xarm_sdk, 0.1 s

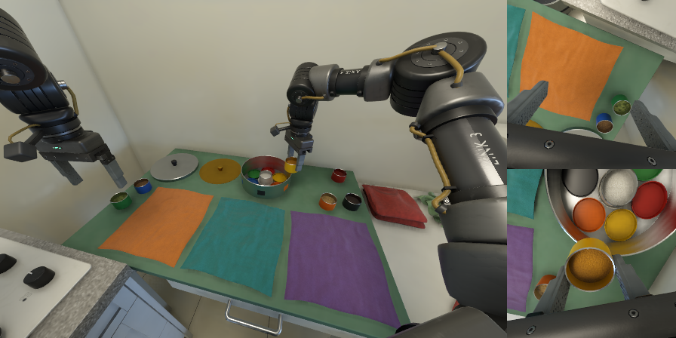R 600 -298 967, -1 0 -100, 100 5 -1, 55. L 531 271 1061, 0 0 -100, 33 94 0, 110. Base. Head -14 37. Camera 134 -21 1334, 77 -20 -61, -25 -97 0
right.set_servo_cartesian([600.5, -297.7, 966.9, -179.6, 0.1, 92.7])
right.set_gripper_position(427)
left.set_servo_cartesian([530.6, 271.3, 1060.6, -179.8, -0.1, 160.4])
left.set_gripper_position(850)
base.move(0.0, 0.0, 0.0)
head.move(-14.2, 37.3)

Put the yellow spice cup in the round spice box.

right.set_servo_cartesian([631.8, -289.6, 966.6, -179.9, 0.2, 92.7])
right.set_gripper_position(408)
left.set_servo_cartesian([530.6, 271.3, 1060.6, -179.7, -0.1, 160.4])
base.move(-0.1, 0.0, 0.0)
